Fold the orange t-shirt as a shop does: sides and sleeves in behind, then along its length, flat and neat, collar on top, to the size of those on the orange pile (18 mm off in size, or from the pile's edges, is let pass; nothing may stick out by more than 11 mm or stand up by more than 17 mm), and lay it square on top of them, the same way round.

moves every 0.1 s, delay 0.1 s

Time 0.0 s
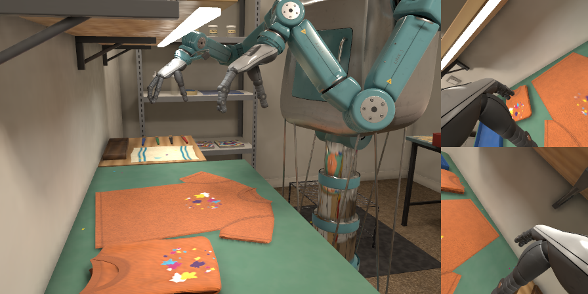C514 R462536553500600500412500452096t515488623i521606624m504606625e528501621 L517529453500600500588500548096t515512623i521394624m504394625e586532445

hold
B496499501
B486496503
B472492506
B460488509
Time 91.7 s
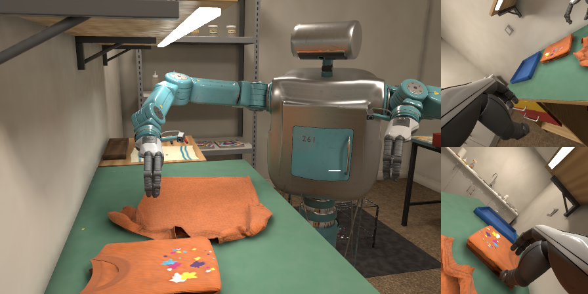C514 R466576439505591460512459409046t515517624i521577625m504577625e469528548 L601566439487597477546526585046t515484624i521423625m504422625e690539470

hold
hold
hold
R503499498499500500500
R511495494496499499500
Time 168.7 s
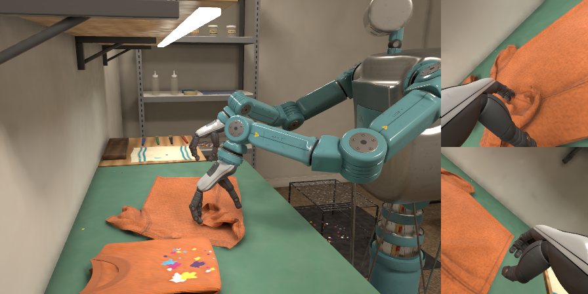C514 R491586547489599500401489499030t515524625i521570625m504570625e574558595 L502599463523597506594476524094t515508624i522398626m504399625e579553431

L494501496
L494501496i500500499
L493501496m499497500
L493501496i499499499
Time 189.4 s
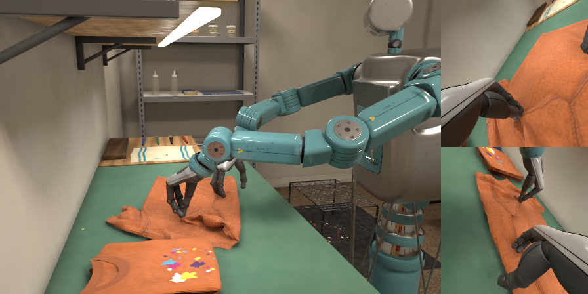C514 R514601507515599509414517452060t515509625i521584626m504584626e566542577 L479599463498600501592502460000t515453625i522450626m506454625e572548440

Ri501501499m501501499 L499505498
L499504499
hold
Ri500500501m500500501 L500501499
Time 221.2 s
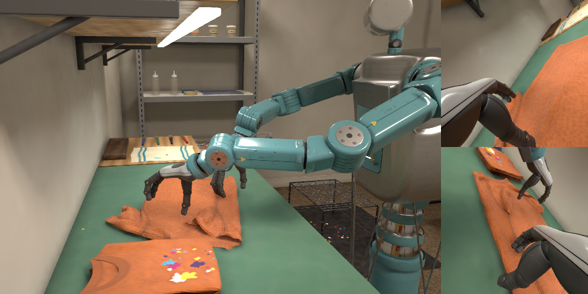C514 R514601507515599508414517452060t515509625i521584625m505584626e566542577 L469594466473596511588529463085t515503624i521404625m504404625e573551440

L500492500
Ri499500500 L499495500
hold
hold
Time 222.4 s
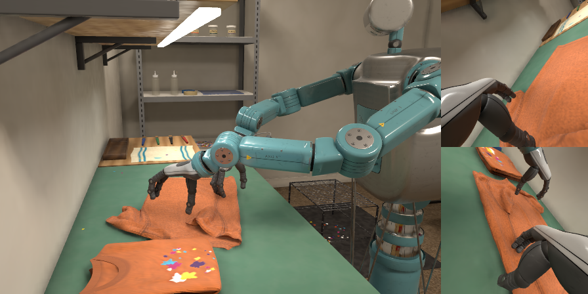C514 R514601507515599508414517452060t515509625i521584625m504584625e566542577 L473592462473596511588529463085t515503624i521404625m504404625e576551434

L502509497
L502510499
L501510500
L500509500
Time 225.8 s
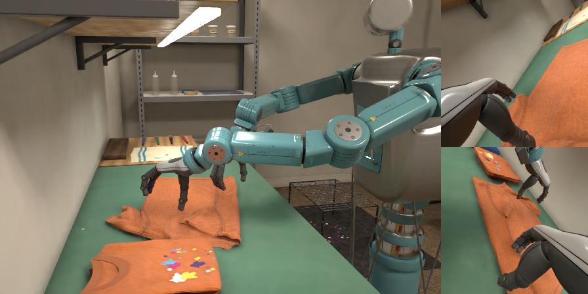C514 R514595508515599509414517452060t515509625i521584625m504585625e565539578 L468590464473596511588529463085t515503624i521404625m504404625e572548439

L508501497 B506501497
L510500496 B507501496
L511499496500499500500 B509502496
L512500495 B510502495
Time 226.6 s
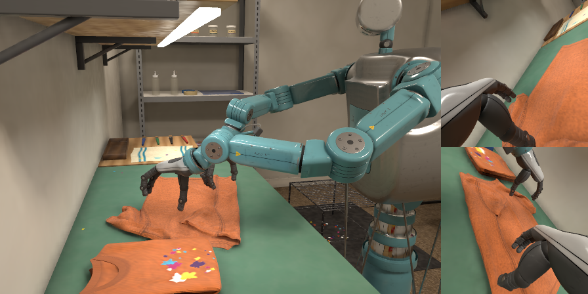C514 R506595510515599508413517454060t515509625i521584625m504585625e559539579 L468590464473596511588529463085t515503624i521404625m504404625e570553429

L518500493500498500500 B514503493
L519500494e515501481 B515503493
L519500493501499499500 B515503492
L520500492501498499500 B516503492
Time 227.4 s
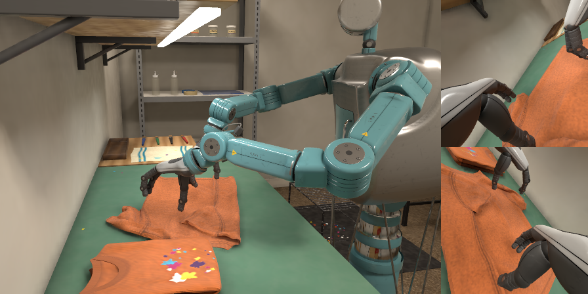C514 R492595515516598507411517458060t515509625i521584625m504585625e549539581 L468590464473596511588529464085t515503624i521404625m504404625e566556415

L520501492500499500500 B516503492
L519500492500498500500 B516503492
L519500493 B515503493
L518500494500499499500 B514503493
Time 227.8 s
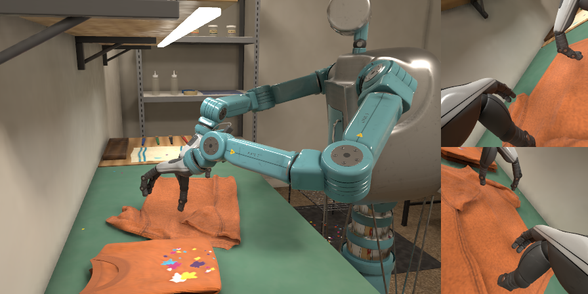C514 R485595517516599507410517460060t515509625i521584625m504585625e543539582 L468590463473596511588530464085t515503624i521404625m504404625e563556410

L518500494500499500500 B514502493
L517500494500498500500 B513502494
L515500494 B512502494
L514500494 B511503494
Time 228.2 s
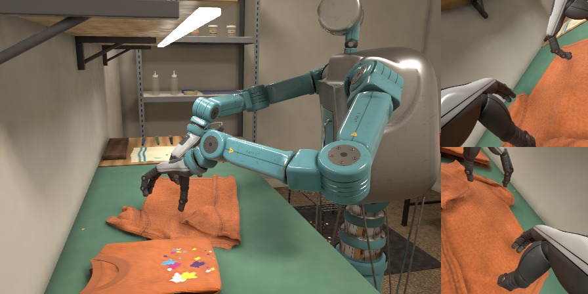C514 R478595520516598507409517462060t515509625i521584625m504585625e538539584 L468590464473596511588530464085t515503624i521404625m504404625e561554406

L513500495500499500500 B510502495
L511500496 B509502496
L510500497500499500500 B508502496
L508500497 B507501496
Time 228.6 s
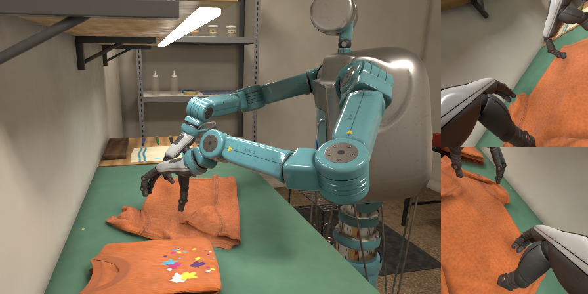C514 R474595522516598506408517464060t515509625i521584625m504585625e534539585 L468590463473596511588530463085t515503624i521404625m504404625e559552403

L507500498 B505501497
L505500499 B504501498
L503500498
L501500499
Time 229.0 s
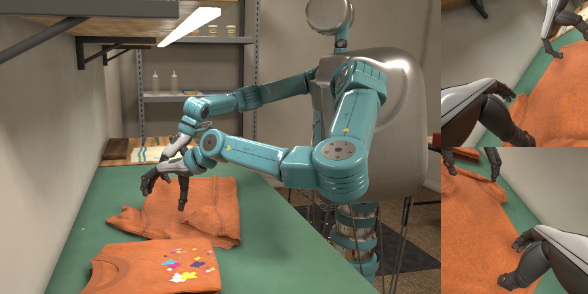C514 R471595523516598506408517465060t515509625i521584625m504585625e532539585 L468590464473596511588530463085t515503624i521404625m504404625e557551401

L501500500
hold
hold
R498499501i500499500m500499500 L497500498499501499500t500499500i500503500m500501500
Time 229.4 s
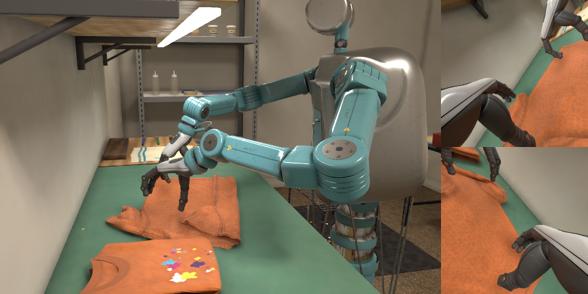C514 R471595523516599506408517465060t515509625i521584625m504585625e532539585 L468590463473596511588530463085t515503624i521404625m504404625e557551401

R497498502500501501500t500506500i500493500m500493500 L494500497499501497500t500495500i500506500m500505500
R497497503500502501500t500511500i500488500m500488500 L491500496498501496500i500506500
R497498504t500511500i500489500m500488500 L490501495498502495500t500495500i500504500m500505500
R496497504499502501500t500509500i500495500m500495500 L490502494497502494500t500497500i500504500m500501500
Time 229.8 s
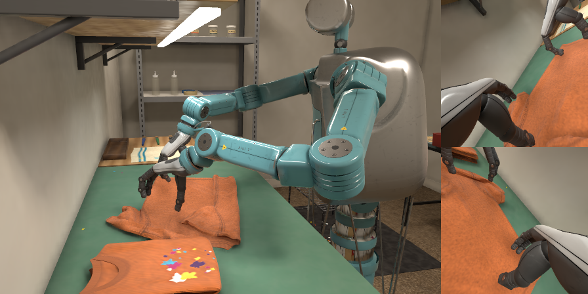C514 R470594524515599506407517466050t515513625i521578625m504579625e532539586 L466590462476597510589526461077t515500624i521409625m504407625e555550402

R495497504499502501500t500503500i500497500m500497500 L490502494497502494500t500489501i500508501m500504500
R495497504500502501500t500499500i501500500m501500500 L490504495497503494500t500498500i500502500m500501500
R495497505500502501500t501505499i500495500m500497500 L490504495497503494500i500498500m500501500
R495497505500502501500t500502500i500499500m500499500 L491505496497503493500
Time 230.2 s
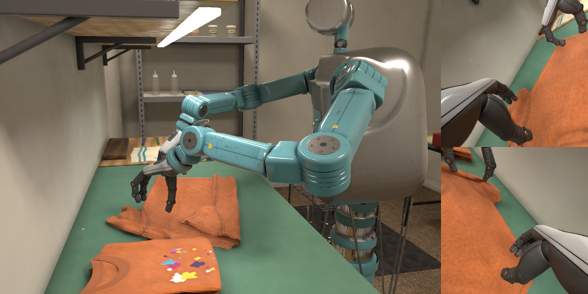C514 R469593526514599505406515468037t515521625i521572625m504572625e532539586 L462592460485599507589516457064t515492625i521415626m504411625e550550404

R494496505500502501500t500506499i500497500m500498500 L493505497497503493500
R494496505500503502500t500499500i500502500m500501500 L495506498497502493500
R494497505499503502500t500499500 L497506499497502494500
R495497505499502501500m500501500 L499507500
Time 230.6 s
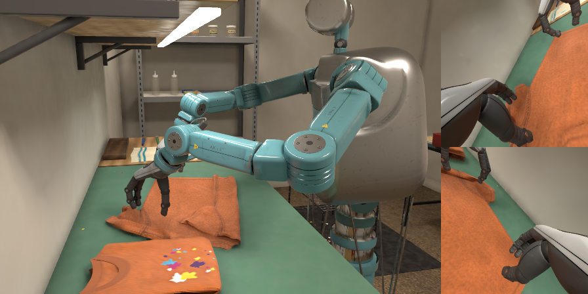C514 R466591528513599504405513472031t515524624i521570625m504571625e532538587 L459594458496600502588505453070t515495624i521411625m504410625e544550408

R495497505500502501500 L500508500
R494497505500503501500 L500509500
R494498506500503502500 L500509500
R494498506499503502500 L500509500
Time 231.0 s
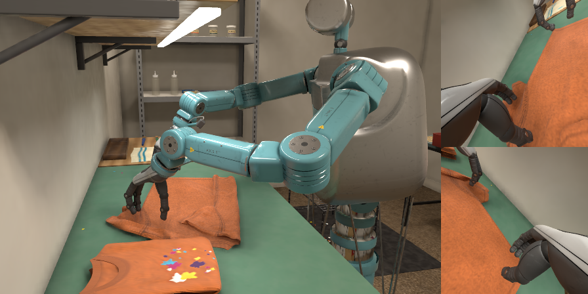C514 R464590530511599503404511475034t515523624i521572625m504572625e532537588 L459597458498600501588502452070t515495624i521411625m504410625e543551410

R495498506499503502500 L500509500
R495498506500503501500 L500508500
R495498506500503501500 L500507500
R495498506500503502500 L499504497
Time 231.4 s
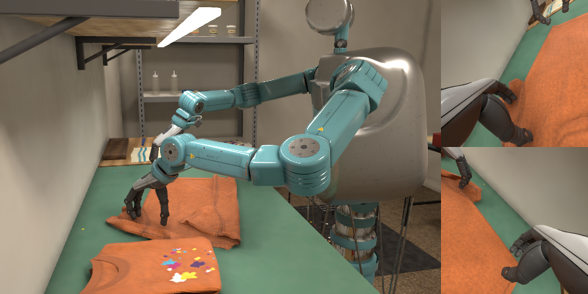C514 R461589532509600502403509479034t515523624i521572625m504572625e532537589 L459601458498600501588502452070t515495624i521411625m504410625e544552411

R495499506499503502500 L498501494
R496500506499503502500 L497500491
R496500506500503501500 L496500490
R496500506500503501500 L496500489
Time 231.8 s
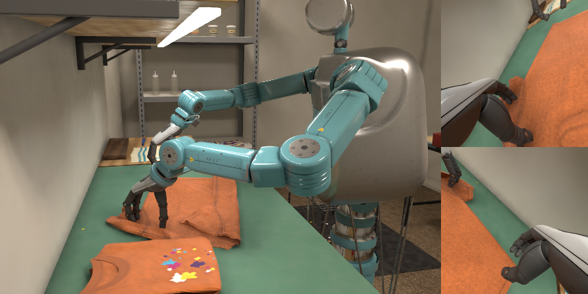C514 R459589535506600501402506484034t515523624i521572625m504572625e532537591 L458602456498600501588502452070t515495624i521411625m504410625e544552410

R496500506500503501500 L496500488
R496500506500502501500 L495500488
R496500506500502501500 L495500488
R496501506500502501500 L495500489
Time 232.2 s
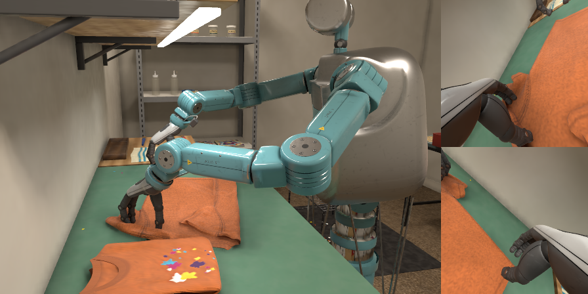C514 R457589538505600501401505488034t515523624i521572625m504572625e532537591 L456602451498600501588502452070t515495624i521411625m504410625e544552410

R497501506500502501500 L496500488
R497501505500502501500 L496500488
R497501505500502501500 L496500488
R497501505500501501500 L496500490
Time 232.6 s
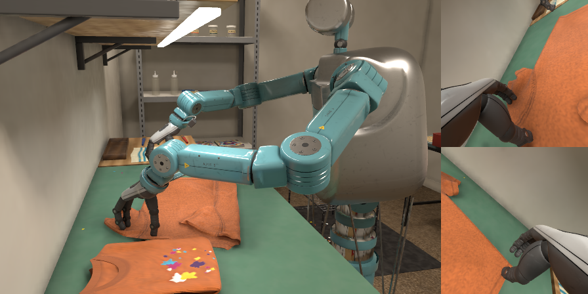C514 R456589540503600500400503491034t515523624i521572625m504572625e533538592 L454602446498600501588502452070t515495624i521411625m504410625e543551410

R497501505500501501500 L496500490
R497502505500502501500 L496500491
R497502505500502501500 L496500492
R498502505500502501500 L497500493
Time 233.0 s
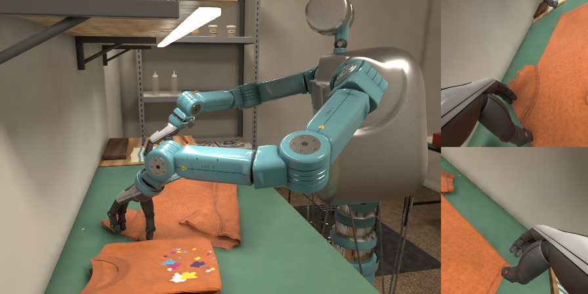C514 R455590542502600500400502493034t515523624i521572625m504572625e533538593 L453602441498600501588502452070t515495624i521411625m504410625e543551410

R498502504500502501500 L497500493
R498502504500501501500 L497500494
R498502504500501501500 L498500495
R498502504500502501500 L498499496
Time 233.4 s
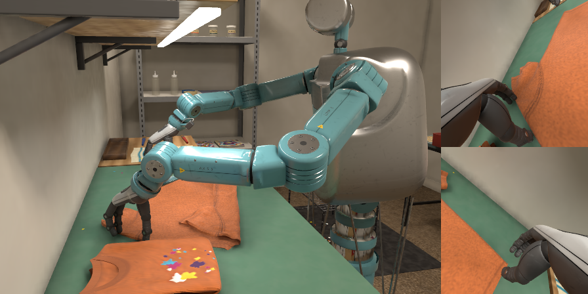C514 R454590544500600500400500495034t515523624i521572625m504572625e533539594 L451602439498600501588502452070t515495624i521411625m504410625e542550411

R498502503 L498497496
R498502502500501501500 L499494497
R498502502 L499491498
R499502503500501500500 L499490499
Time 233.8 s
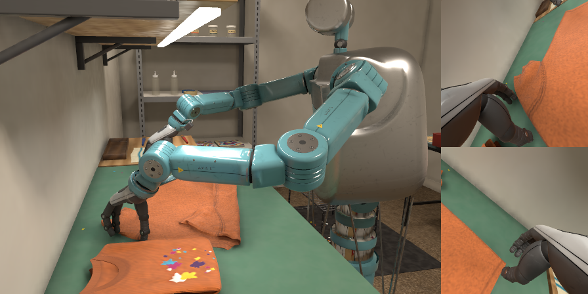C514 R453591546499600500400499497034t515523624i521572625m504572625e533539594 L451601437498600501588502452070t515495624i521411625m504410625e542550411

R499502503500501500500 L499490499
R499502502500501501500 L499491499
R499502502500501501500 L500492499
hold
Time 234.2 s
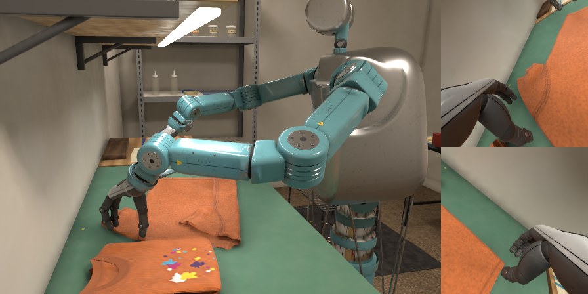C514 R452592547498600500400498499034t515523624i521572625m504572625e533540594 L450597436498600501588502452070t515495624i521411625m504410625e541548410

hold
L500500500
hold
Rt500501500 Lt500497500i500503500m500503500
Ri500499500m500499500 L498499502500499500500t500492500i500509500m500508500
R500501499 L496498504500497500500t500488500i500513500m500512500
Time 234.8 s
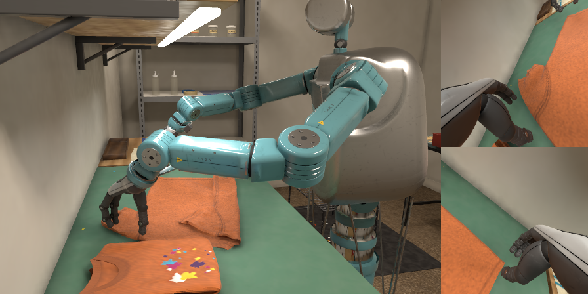C514 R452592547498600500400498499034t515523624i521572625m504572625e534540594 L450596436498600501588502452067t515494624i521412625m504412625e541548410

L496497506500496500500t500488500i500512500m500512500
R500501499 L495497507500496500500t500489500i500512500m500512500
R499501499 L494497508500495500500t500490500i500505500m500505500
L493497508500494500500t500498500i500505500m500505500
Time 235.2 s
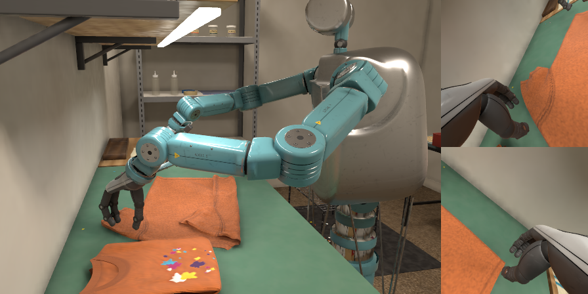C514 R452593547498600500400498499032t515524624i521571625m504571625e534540594 L448594439498600501590502457039t515481624i521427625m504426625e540548411

R500502499 L493497509500494500500t500497500m500504500e494497504
L493497510500494500500m500502500
R499502499 L492498511500494500500t501488498i499508499m500504499
L491499511500493500500t500498500i500501500m500501500
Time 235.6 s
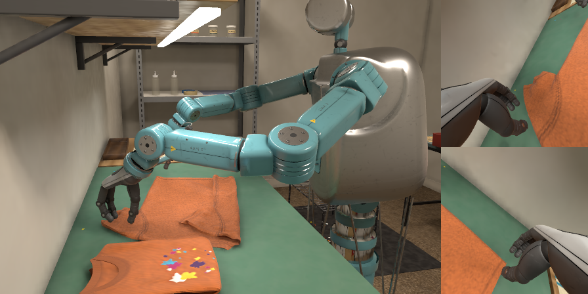C514 R452593546498600500400498499032t515524624i521571625m504571625e534540593 L445593443498600501594502466032t515477625i521431625m504430625e537547413

R499502499 L490499511500492500500i500499500
L490499512500491501500
R500502499 L490500512500490501500
L490501512500490500500
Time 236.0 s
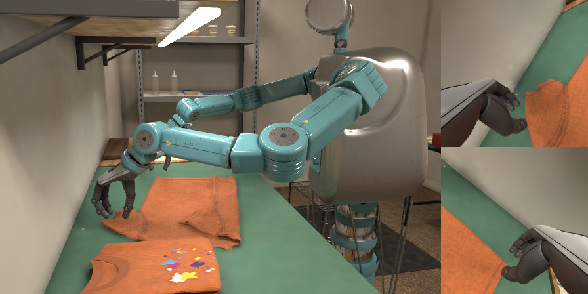C514 R451594546498600500400498499032t515524624i521571625m504571625e533540593 L441593448498600501597502478029t515475624i521431625m504431625e534548417

R500502499 L490501512500490500500
R499502499 L489501511500490500500
L489501511500490500500
R500501498 L490502511500490500500
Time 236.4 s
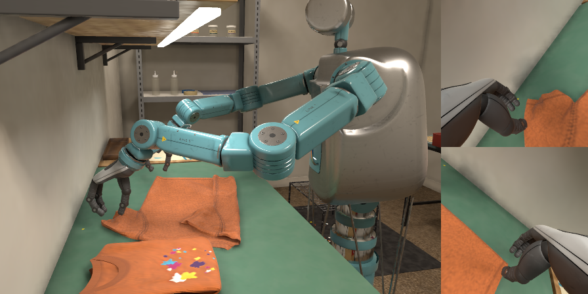C514 R451595545498600500400498499032t515524624i521571625m504571625e533541592 L436593453498600501600502493029t515475624i521431625m504431625e530549423

R500501498 L491503511499491500500
R500502499 L490502511499492500500
L491502509500492500500
R499501500 L492502508500493500500
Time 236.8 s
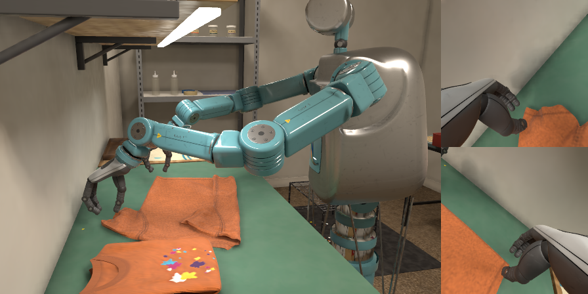C514 R451595545498600500400498499032t515524624i521571625m504571625e533541591 L432594458498600500600502506029t515475624i521431625m504431625e526549431

R499501499 L493502507500494501500
L494502507500495501500
R500503500 L497504504
R500505500 L499506501
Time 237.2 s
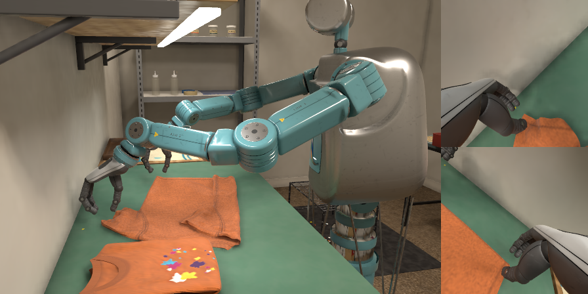C514 R451596545498600500400498499032t515524624i521571625m504571625e533541591 L430595461498600500599502514029t515475624i521431625m504431625e523549436

R500506500e500499499 L500508499
R500507500 L500509500
R500508500 L500509501
R500509500 L500509500
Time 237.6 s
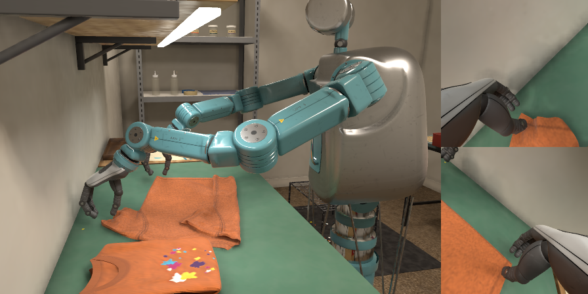C514 R451599545498600500400498499032t515524624i521571625m504571625e534541590 L429598461498600500599502515029t515475624i521431625m504431625e523550438

R500509500 L500509500
R501508500 L500509500
R500506500 L500507500
R500505500 L500506500
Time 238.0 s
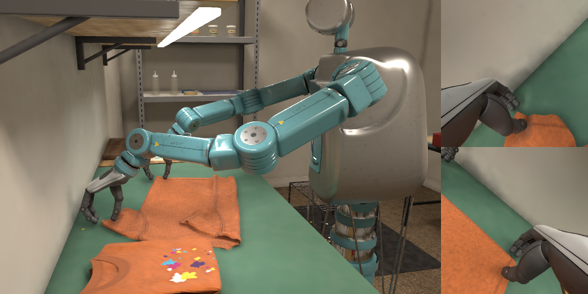C514 R451602545498600500400498499032t515524624i521571625m504571625e534543589 L429602461497600500599503514029t515475624i521431625m504431625e523551439

hold
R500503500
Rt500499500
Lt500501500
Rt500502500i500497500m500498500 Lt500497500i500502500m500503500
R501502500t500504500i500495500m500495500 L501503500t500495500i500504500m500505500
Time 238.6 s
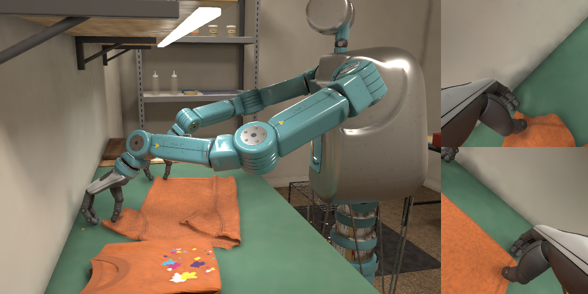C514 R451603545498600500400498499032t515524624i521571625m504571625e534544589 L429603461497600500599503514029t515475624i521431625m504431625e523551439

R502502500 L502503500i500504500m500505500
R503503501t501504500i500495500m500495500 L503503499t501495500i500504500m500505500
R503503501t501504500i500495500m500495500 L503503499t501495500i500505500m500505500
R503502500i500495500m500495500 L503503500t500495500m500505500
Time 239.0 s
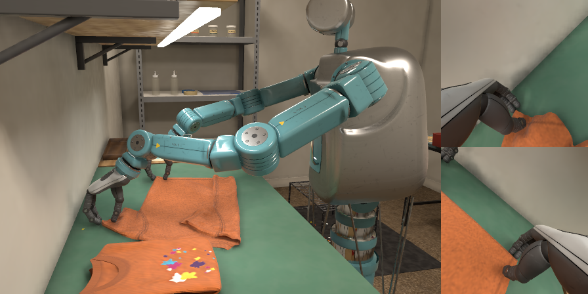C514 R452603545498600500400498499024t515527624i521566625m504566625e534544590 L430603461497600500599503514021t515472625i521435625m504436625e524552438

R503502500t500503500i500495500m500495500 L503503500t500496500i500505500m500505500
R503503500t500503500i500495500m500495500 L503503500t500495500i500505500m500506500
R503502500t501503500i500495500m500495500 Lt500495500i500505500m500506500
R503502501t501503501i500495500m500495500 L503503500t500495500i500505500m500506500
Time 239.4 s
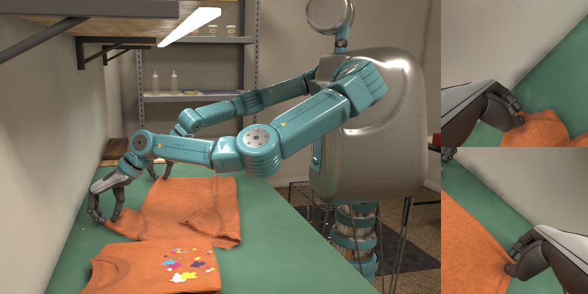C514 R453603545498600500400498499013t514531624i521560625m504560625e535544591 L432603461497600500599503514010t515467624i521440625m504442626e525553437

R503502501t501503501i500494500m500495500 L503503500t500494500i500505500m500506500
R504502500t500503501i500494500m500495500 L503503499t500494500i500505500m500506500
Rt500504500i500494499m500495500 L503503499t500494500i500506500m500506500
R502503500t500504500i500493499m500495500 Lt500493499i500506499m500505499
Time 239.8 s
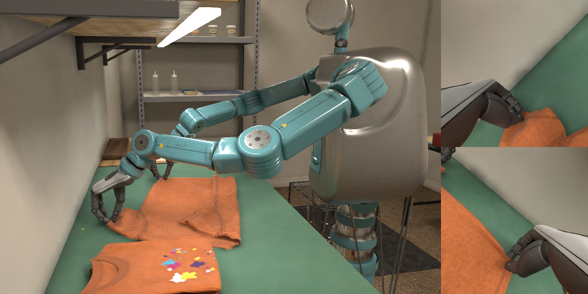C514 R454603545498600500400498499002t515537624i521554626m504554626e535545592 L433603461497600500599503514000t515462625i521446626m504449626e525553436

Rt500505500m500494499 Lt500493499i500507498m500503498
hold
Rt500503500i500497499m500498499 Lt501487495i499507497m500507496
Rt501513495i499489496m501494497 Lt503476490i498514494m501511495
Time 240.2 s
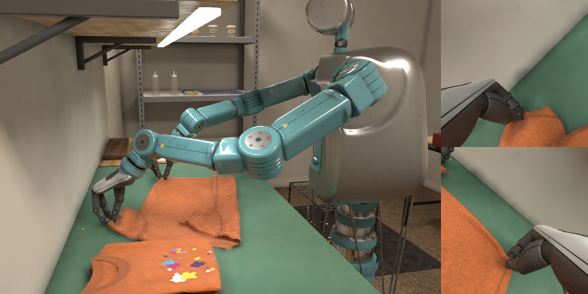C514 R455603545497600500400497499000t515539625i522552626m504551626e535545593 L433603461497600500599503514000t515460626i522451625m504449627e526553436

Rt503524490i498482492m501490495 Lt504468484i497519491m501514493
Rt504531485i497477489m501487493
L500503500500500499500i499519490
R500503501i499477489
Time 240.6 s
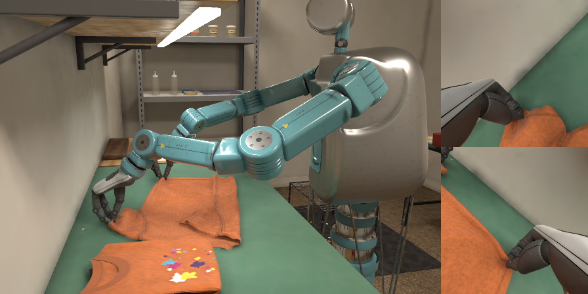C514 R455603544498600500400498499000t514540625i520551626m504550626e535545593 L433603461497600500599503515000t517459625i521452625m508449627e526553436

hold
hold
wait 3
R500501501 L502500502
R501500501 L503498502
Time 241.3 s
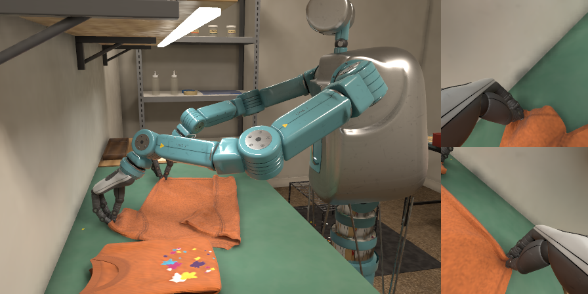C514 R455603544498600500400498499000t514540625i522550626m505549626e535545593 L433603461498600499599502515000t517459625i521452625m508449627e525553436

R501498501 L504494501
R501496501 L506491500500501500500
R501495501 L506490500
R501495501 L506490500
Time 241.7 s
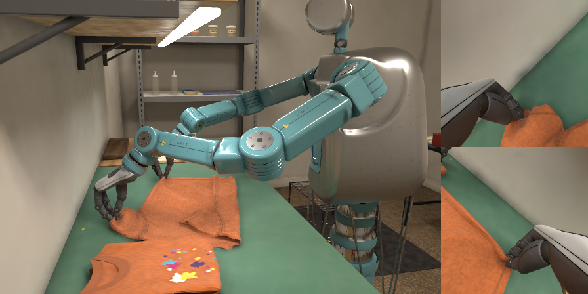C514 R455602545498600500400498499000t515540625i522550626m505549626e535544594 L435600461498600500599502514000t517459625i521452625m508449627e526553434

R501495501 L505490501
R501495500 L505491501
R501496500 L504492500500501499500
R501497501 L504494500
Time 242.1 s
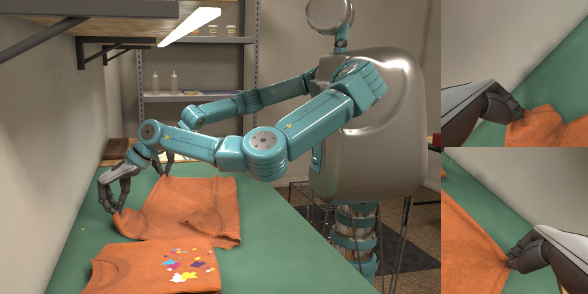C514 R456600545498600500400498499000t515540625i522550626m505549626e535544595 L437596462498600500599502514000t517459625i521452625m508449627e527552431

R500498501
hold
hold
hold
hold
